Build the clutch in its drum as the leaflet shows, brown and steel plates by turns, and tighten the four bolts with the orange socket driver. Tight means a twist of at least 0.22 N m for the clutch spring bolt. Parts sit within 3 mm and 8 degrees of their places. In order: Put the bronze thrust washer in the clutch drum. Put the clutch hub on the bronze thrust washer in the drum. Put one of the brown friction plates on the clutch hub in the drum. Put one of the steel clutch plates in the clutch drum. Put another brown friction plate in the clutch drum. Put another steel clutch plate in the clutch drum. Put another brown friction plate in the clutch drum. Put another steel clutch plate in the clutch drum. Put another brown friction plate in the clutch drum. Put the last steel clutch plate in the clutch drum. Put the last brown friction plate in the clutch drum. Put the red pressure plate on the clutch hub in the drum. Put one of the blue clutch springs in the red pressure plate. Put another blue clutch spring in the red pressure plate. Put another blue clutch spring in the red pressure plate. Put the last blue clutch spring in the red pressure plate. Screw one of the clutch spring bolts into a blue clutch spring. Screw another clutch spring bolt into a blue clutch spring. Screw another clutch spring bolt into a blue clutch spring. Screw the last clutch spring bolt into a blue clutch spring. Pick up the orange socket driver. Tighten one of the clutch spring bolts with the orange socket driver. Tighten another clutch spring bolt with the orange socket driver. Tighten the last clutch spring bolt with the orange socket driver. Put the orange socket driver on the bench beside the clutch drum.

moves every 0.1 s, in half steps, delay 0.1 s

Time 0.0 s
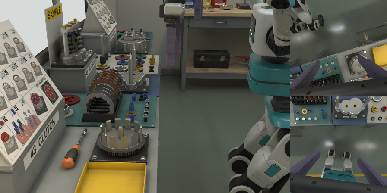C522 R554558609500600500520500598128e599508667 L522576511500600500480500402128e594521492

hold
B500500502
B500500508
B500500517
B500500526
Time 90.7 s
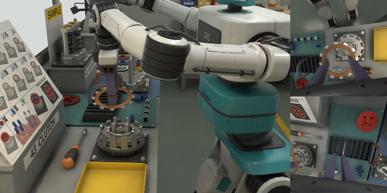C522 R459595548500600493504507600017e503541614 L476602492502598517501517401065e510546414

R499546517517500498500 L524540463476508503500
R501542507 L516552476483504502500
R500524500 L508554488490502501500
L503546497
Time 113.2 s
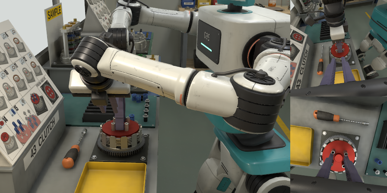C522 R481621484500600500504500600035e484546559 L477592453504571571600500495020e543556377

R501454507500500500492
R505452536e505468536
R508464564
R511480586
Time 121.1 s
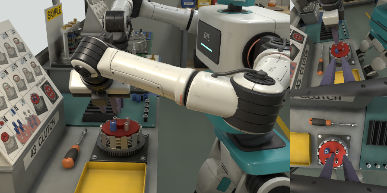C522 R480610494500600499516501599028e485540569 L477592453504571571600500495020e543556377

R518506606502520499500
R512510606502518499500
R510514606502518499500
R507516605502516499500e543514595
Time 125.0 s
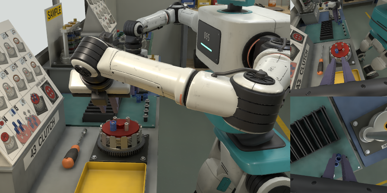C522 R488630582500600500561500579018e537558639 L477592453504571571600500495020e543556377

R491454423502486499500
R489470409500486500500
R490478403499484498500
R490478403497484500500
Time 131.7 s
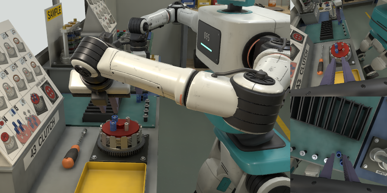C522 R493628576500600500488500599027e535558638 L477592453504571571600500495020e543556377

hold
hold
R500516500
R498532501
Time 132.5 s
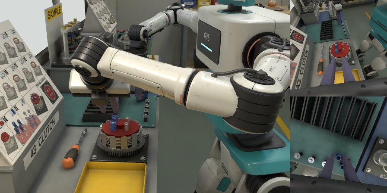C522 R493635577500600500488500599027e535559638 L477592453504571571600500495020e543556377

hold
R500498500500498500486
hold
R500500500
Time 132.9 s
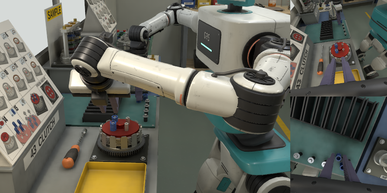C522 R493635577500600500487500599027e535559638 L477592453504571571600500495020e543556377

hold
hold
hold
R500496500
R500472500500502500494
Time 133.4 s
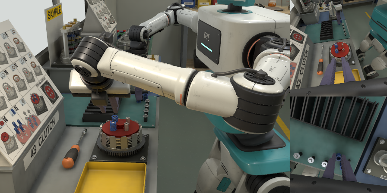C522 R493636577500600500487500599019e535559638 L477592453504571571600500495020e543556377

R498446494
R498436470e471478488 Le501500502
R496440440500502500500e441470475
R492454417502504499500e414462456
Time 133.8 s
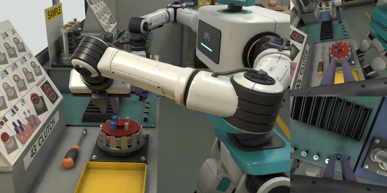C522 R492626574500600500488500599018e533556637 L477592453504571571600500495020e543556377

R491468404500504500500e406466444
R490474400500504500500e408468434
R491476399497506500500e416468425
R490476397497506500500e425468420
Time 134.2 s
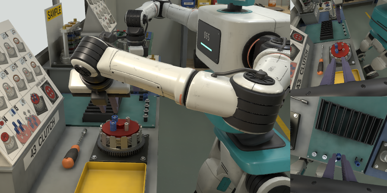C522 R490617554500600501491499600018e512548625 L477592453504571570600500495020e543556377

R490476397497504500500
R490476400498504501500
R490474400498506501500
R491476399
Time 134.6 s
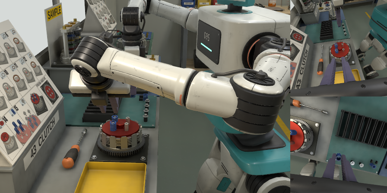C522 R488612531500600501495499600018e497542606 L477592453504571570600500495020e543556377

R491476399497504500500e467476404
R494482399497506500500e475478405
R494486399498506501500e481484402
R497492396498506501500e486492398
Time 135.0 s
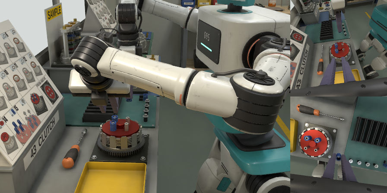C522 R486607509501600501499499600018e488537584 L477592453504571570600500495020e543556377

R499496395498506501500e493496400
R500502402498504501500e498502406
R500508415498504501500e503506421
R500522445e502512451
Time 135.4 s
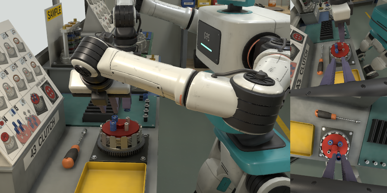C522 R486606486501600501503499600018e486536561 L477592453504571570600500495020e543556377

R499532477
R499522496
hold
hold
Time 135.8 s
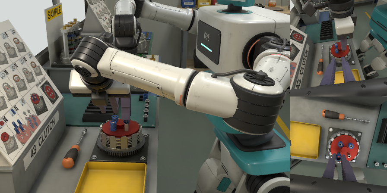C522 R486611479500600500504500600018e486538554 L477592453504571570600500495020e543556377

hold
R498502501
R498508501
R497510500
R499510498
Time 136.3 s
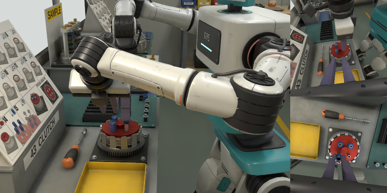C522 R486612479500600500504500600018e486539554 L477592453504571571600500495020e543556377

R500512500
R500512500
R500512500
R500512500
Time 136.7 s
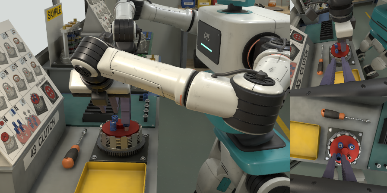C522 R486614479500600500504500600018e486540554 L477592453504571571600500495020e543556377

R500510500
R500510500
R500512500
R500508500
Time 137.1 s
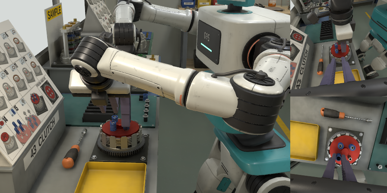C522 R486617479500600500504500600018e486541554 L477592453504571571600500495020e543556377

hold
R500500500
hold
R500500500500500500510
R500500500500500500506
hold
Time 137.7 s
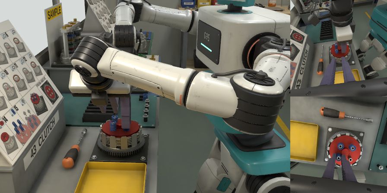C522 R486618479500600500504500600018e486542553 L477592453504571571600500495020e543556377

hold
hold
hold
R500500500500500500503
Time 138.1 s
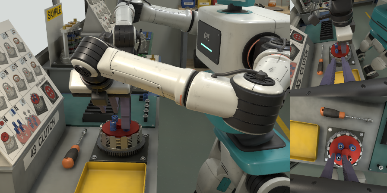C522 R486618479500600500504500600024e486542553 L477592453504571571600500495020e543556377

R500484503
R499458508
R503454537
R506474577
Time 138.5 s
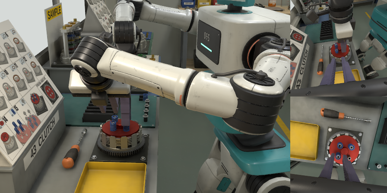C522 R486613480500600500504500600027e486540555 L477592453504571571600500495020e543556377

R507492600
R508498607e507492605
R511500607e515494606
R512506606
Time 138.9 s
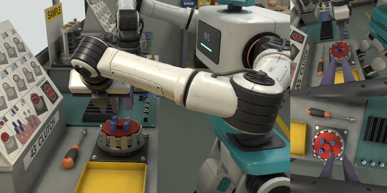C522 R487610499499600500504500600027e486537575 L477592453504571571600500495020e543556377

R512510606
R515514606
R515516606
R515518606e554518599
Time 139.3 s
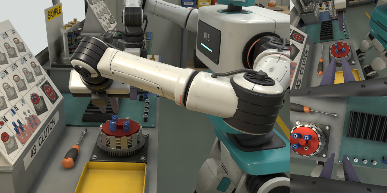C522 R490612523499600499504501600027e493540598 L477592453504571571600500495020e543556377

R517518605e564520598
R517516605e574526595
R515516606
R515516603
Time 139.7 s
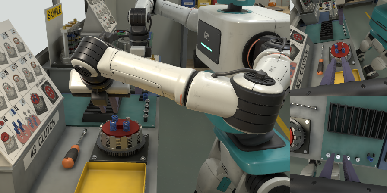C522 R494615546500600499504501600027e508545620 L477592453504571571600500495020e543556377

R517516605
R517516605
R514520599
R511530589
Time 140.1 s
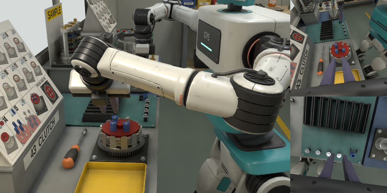C522 R498619569500600499504501600027e531554637 L477592453504571571600500495020e543556377

R508538562
R504540529
R500530506
R499514498
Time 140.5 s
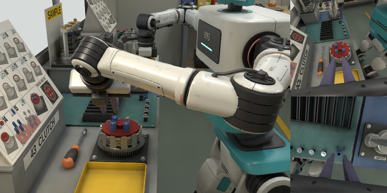C522 R500626582500600500504500600027e547559641 L477592453504571571600500495020e543556377

hold
hold
R500516500
R498530501
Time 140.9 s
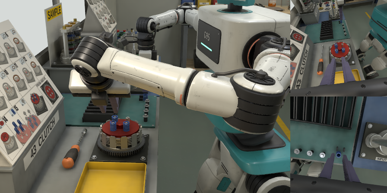C522 R500628582500600500504500600027e546559641 L477592453504571571600500495020e543556377

R498534501
R500528500
R502516499
R500504500
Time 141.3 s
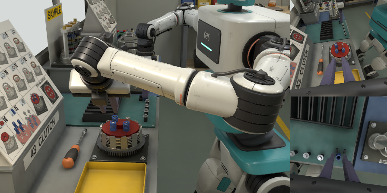C522 R500635582500600500504500600027e546560641 L477592453504571571600500495020e543556377

hold
R500500500500500500485
R500500500
hold
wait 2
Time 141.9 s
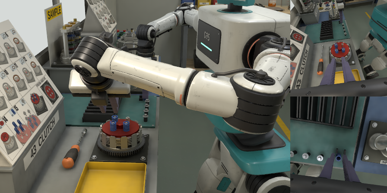C522 R500636582500600500504500600020e546560641 L477592453504571571600500495020e543556377

hold
R500496500
R500472500
R499448496
R495438473
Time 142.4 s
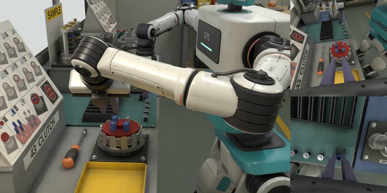C522 R500633582500600500504500600019e546559641 L477592453504571571600500495020e543556377

R490440445
R486454422e406468468
R484470408499500498500e397460457
R481478402e395456443
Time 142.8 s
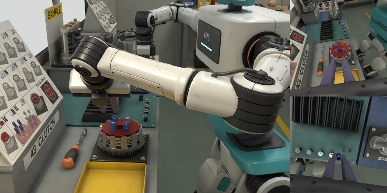C522 R498621571500600501504499600019e533555637 L477592453504571570600500495020e543556377

R483480401
R483478401
R483478401
R481478402e429468416
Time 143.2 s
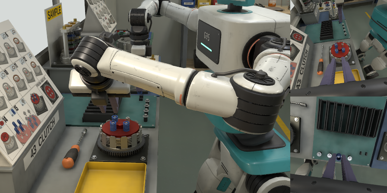C522 R494616550500600501504499600019e510546623 L477592453504571570600500495020e543556377

R483478404e440468412
R483478404e448472410
R481478402
R484478402
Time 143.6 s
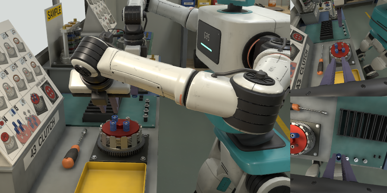C522 R490611528501600501504499600019e495539603 L477592453504571570600500495020e543556377

R484480402
R488486401
R494492402e484488405
R498498406
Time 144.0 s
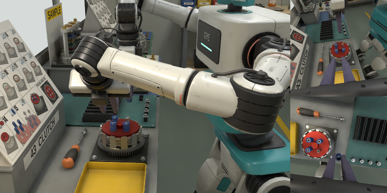C522 R486607507501600501504499600019e488536581 L477592453504571570600500495020e543556377

R500506418
R502520448
R501530480
R499522498
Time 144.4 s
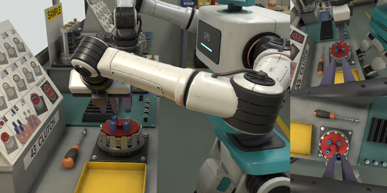C522 R487608489501600501504499600019e486536564 L477592453504571570600500495020e543556377

hold
hold
R500500500
R500502500
R500506500
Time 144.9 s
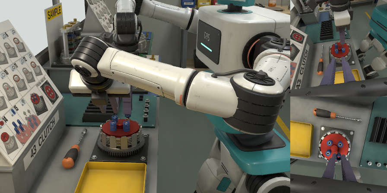C522 R486611489500600500504500600019e486538564 L477592453504571571600500495020e543556377

R500508500
R500510500
R500512500
R500512500
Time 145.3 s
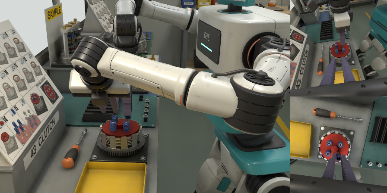C522 R486613489500600500504500600019e485538564 L477592453504571571600500495020e543556377

R500512500
R500510500
R500510500
R500512500
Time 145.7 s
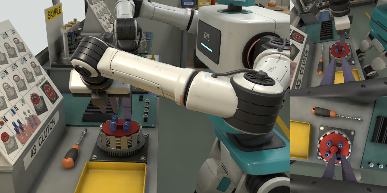C522 R486615489500600500504500600019e485540564 L477592453504571571600500495020e543556377

R500512500
R500510500
R500506500
hold
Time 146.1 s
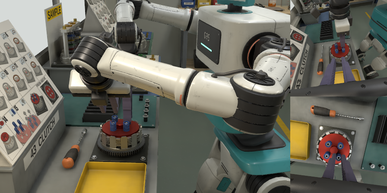C522 R486618489500600500504500600019e485541564 L477592453504571571600500495020e543556377

hold
R500500500500500500510
R500500500500500500506
hold
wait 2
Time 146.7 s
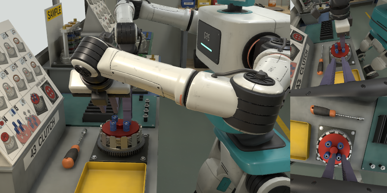C522 R486618489500600500504500600025e485541564 L477592453504571571600500495020e543556377

hold
R500486503500500500496
R501460507
R505452533
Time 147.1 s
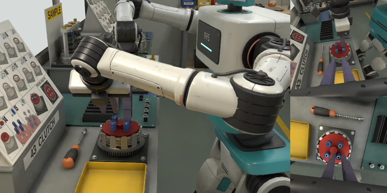C522 R486615489500600500504500600021e485541564 L477592453504571571600500495020e543556377

R512472572e509478572
R519496598
R525512602
R533526599
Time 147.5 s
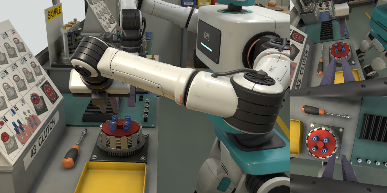C522 R490611506500600499504501600021e487537578 L477592453504571571600500495020e543556377

R537536595
R536546588
R534552576e527524567
R526552554
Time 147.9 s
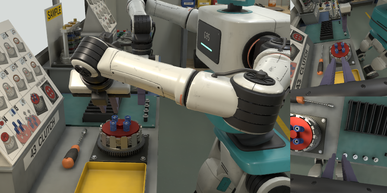C522 R498619526500600499504501600021e493541598 L477592453504571571600500495020e543556377

R512548526
R504536507
R500516500
hold
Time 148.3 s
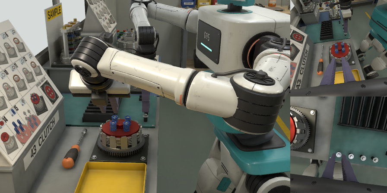C522 R500628531500600500504500600021e495546605 L477592453504571571600500495020e543556377

hold
R500512500
R498522501
R500524503
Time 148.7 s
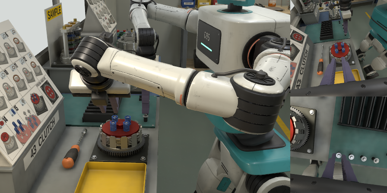C522 R500630531500600500504500600021e495547604 L477592453504571571600500495020e543556377

R500520500
R500512500
hold
hold
